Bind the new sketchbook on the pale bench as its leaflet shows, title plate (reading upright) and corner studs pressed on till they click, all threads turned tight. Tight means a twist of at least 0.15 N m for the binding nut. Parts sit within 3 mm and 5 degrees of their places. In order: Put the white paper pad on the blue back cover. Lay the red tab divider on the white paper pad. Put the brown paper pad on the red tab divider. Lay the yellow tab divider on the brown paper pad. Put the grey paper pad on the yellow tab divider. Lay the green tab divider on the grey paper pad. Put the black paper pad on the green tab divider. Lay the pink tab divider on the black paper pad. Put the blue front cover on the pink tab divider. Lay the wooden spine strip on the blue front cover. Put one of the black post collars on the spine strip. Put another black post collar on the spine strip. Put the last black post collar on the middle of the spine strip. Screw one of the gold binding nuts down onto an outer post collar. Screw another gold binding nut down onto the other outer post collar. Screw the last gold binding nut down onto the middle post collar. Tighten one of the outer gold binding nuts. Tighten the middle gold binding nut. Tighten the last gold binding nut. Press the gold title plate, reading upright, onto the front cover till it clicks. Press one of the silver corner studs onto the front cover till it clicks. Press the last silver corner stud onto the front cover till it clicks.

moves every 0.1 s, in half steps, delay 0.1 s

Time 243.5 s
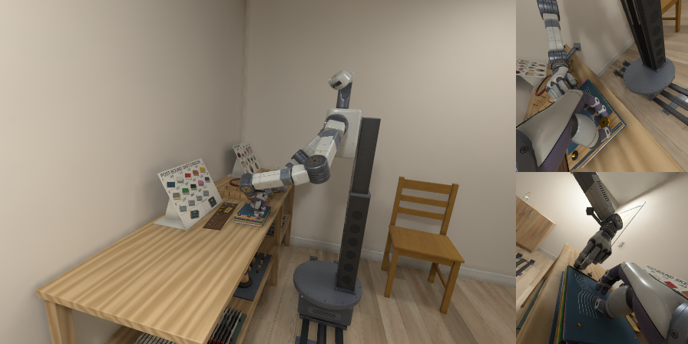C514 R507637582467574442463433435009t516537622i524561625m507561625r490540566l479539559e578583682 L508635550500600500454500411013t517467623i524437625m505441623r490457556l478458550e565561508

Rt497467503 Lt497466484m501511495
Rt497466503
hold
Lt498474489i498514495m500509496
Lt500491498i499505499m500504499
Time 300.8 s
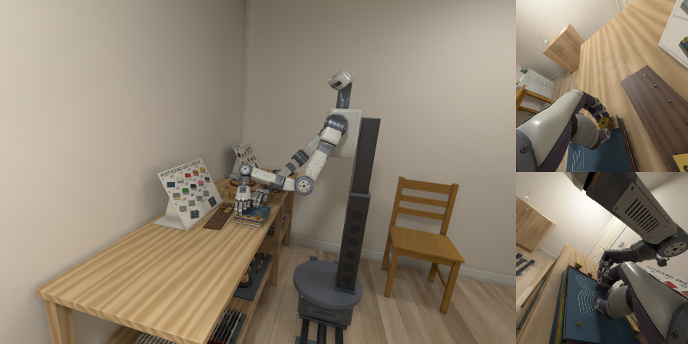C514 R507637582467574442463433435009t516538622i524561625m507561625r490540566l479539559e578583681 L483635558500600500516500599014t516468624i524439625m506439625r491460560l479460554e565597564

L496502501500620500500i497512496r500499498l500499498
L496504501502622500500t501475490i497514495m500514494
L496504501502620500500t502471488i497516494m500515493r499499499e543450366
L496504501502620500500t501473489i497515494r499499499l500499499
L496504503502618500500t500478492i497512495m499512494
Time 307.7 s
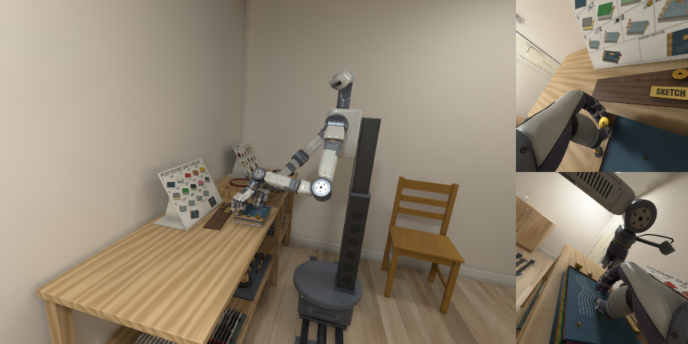C514 R507637582467574442463433435009t515537622i524561625m507561625r490540566l479539559e578583681 L483635557500600499591500541013t519468624i522438625m505441624r491459557l479460552e580592534

L496504503502616500500
L496504503502610500500
L496504503502596500500t495468485r500498499
Rt498463503 L496504503502584500500
L496504503502576498500
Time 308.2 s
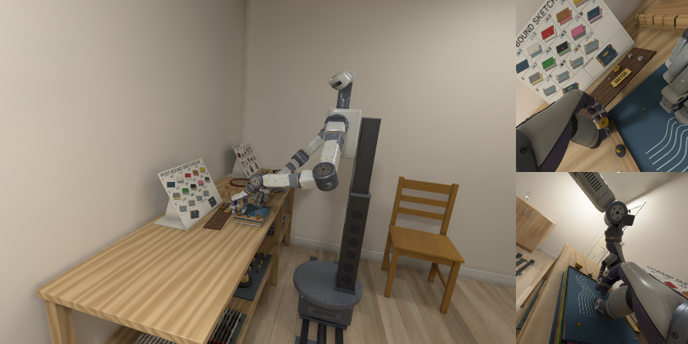C514 R507637582467574442463433435009t515537622i524561625m507561625r490540566l479539559e578583681 L483635558500600499589500454014t518468624i522438625m505440624r490458556l478459551e575569509

L496504501502558500500
L496504501500484500500e510508501
Lt495467485
hold
Rt498462502
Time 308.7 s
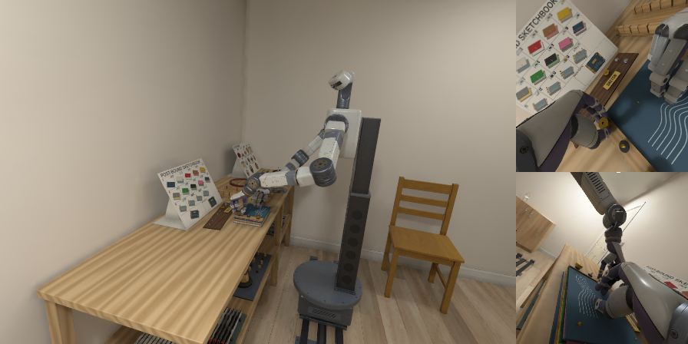C514 R507637582467574442463433435009t515537622i524561625m507561625r490540566l479539559e578583681 L483635558499600499582500443014t513468624i523438625m505439625r490457556l478459551e571564507

hold
hold
Rt498463503 Lt502468485i498518493
Lt501478492i499512496m501510496
Rt499465504 Lt500495499i500503499m500503499
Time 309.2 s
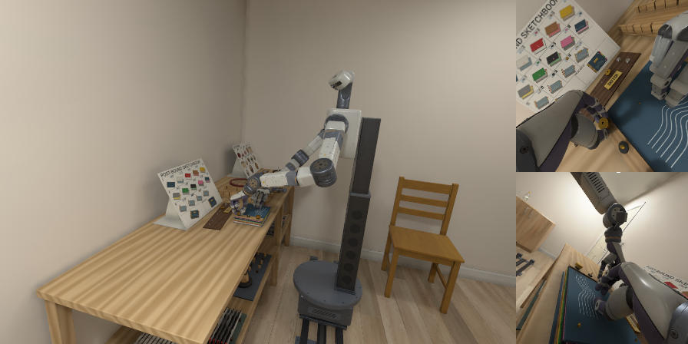C514 R507637582467574442463433435010t515536621i524561625m507561625r490540566l479539559e578583681 L483635558499600499583500444014t511468624i523439625m505439625r490457556l478459551e572564507

Lt500502500i499498500m500499500
Rt499466504 Lt500503500i499496500m499496500
Rt499467504 Lt500503499i499496500m500495500
hold
Rt499467504 Lt500502500m500499500
Rt499467504 Lt501502500m501499500r500502504l500500503
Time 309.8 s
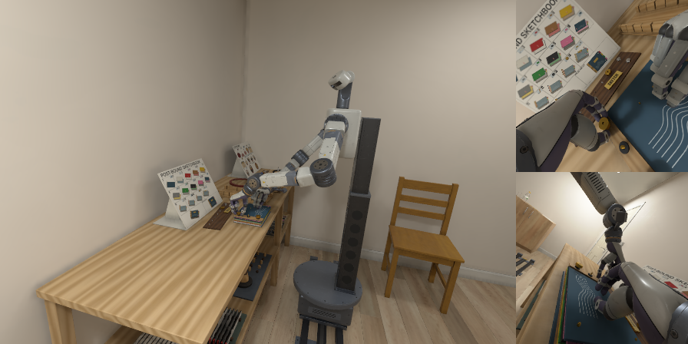C514 R507637582467574442463433435009t515537622i524561625m507561625r490540566l479539559e578583681 L483636558499600499582500443023t511473623i523434625m505434625r490457556l478459551e572565507

Rt499468504 Lt503501501i501500500l500501503
Lr500502507l501502506
Li501499500r500500504l500501504
Rt499469504 Lr500500504l500500503
Lt501500500l500500502
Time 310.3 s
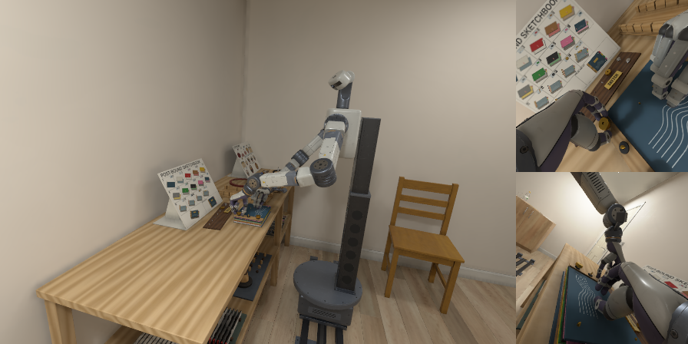C514 R507637582467574442463433435009t516537621i524561625m507561625r490540566l479539559e578583681 L483636558499600499582500443025t514474624i524433625m506433625r490459563l478460557e572565507

Rt499469505 Lm501499500r500500502
Rt499470505 L496502499502476500500r500500502e522532515
L496502499502442498500l500500501e541566534
L496504499502414498500r500501501
L493502497500400500500
Rt499468504 L493502495500414502500t500495500i500504500m500504500l501501501
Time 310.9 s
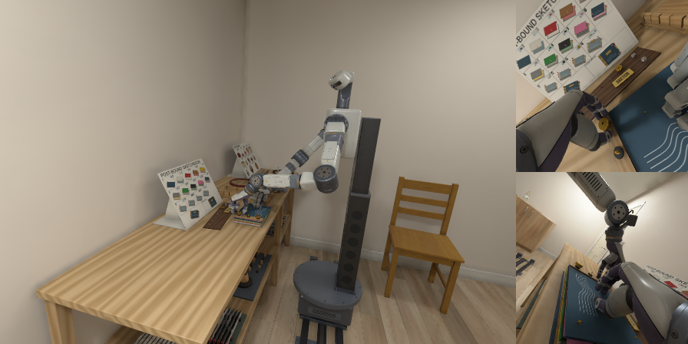C514 R507637582467575442463433435008t516539622i524561625m507561625r490540566l479539559e578583681 L483635558501600500596499472026t515474624i524433625m507433625r490459566l478460559e578575513

Rt498467504 L495502497500448502500
L495502497498482500500m500505500
Lt500501500i500504500m500505500
Rt498466504 Lm500505500
Lt501493498i499501499m500502499
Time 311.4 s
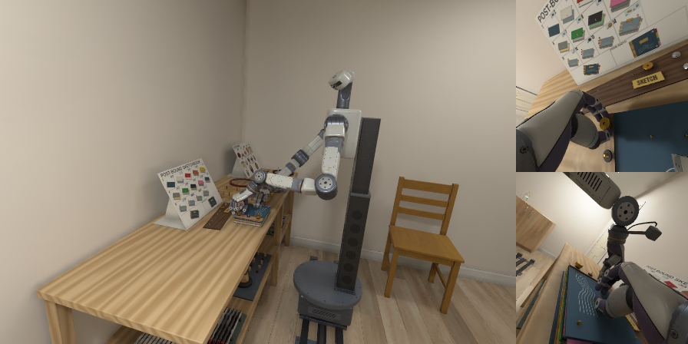C514 R507637582467574442463433435008t516539622i524561625m507561625r490540566l479539559e578583681 L483635557500600500599500512020t515472625i524437625m507437625r490460566l479461560e581585523

Lt502476492i498507497m499507496r500500498l500499498
Rt498465503 Lt504464485i497513495m499513493r500500497l500500497
Lt505462482i498517494m499516492l501500497
Lr500500497l501500497
Rt498465504 Lt504464483i497517493r500500497
